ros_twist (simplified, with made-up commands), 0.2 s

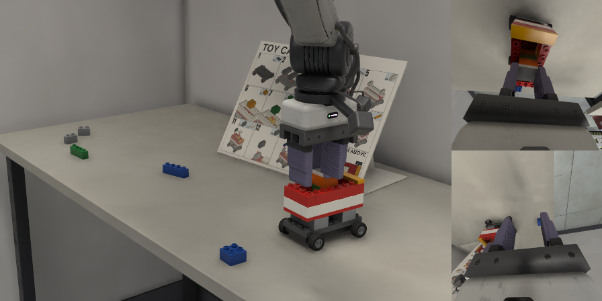R 333 -253 189, 0 0 -100, -69 -72 0, 48. L 331 -44 129, 0 0 -100, 72 -69 0, 31. Base. Camera 404 -1137 488, -21 93 -29, 97 22 0

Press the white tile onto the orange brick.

right_twist: {linear: {x: 0.000, y: 0.000, z: 0.000}, angular: {x: 0.00, y: 0.00, z: 0.00}}
right_gripper: {position: 0.048}
left_twist: {linear: {x: -0.002, y: 0.003, z: 0.020}, angular: {x: 0.00, y: 0.00, z: 0.00}}
left_gripper: {position: 0.000}
cmd_vel: {linear: {x: 0.000, y: 0.000}, angular: {z: 0.00}}
